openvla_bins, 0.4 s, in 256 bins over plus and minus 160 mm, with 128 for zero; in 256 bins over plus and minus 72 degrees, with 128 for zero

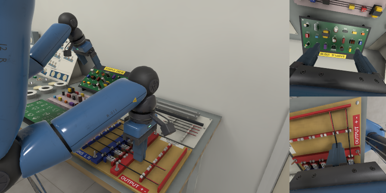R -15 169 540, -5 91 40, -54 31 -78, 2. L -268 -164 941, 22 64 74, -82 -29 49, 94. Base. Camera 1223, 5 -92 -40

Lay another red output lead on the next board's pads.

127 132 129 128 128 128 1 128 128 128 128 128 128 255 128 128 128
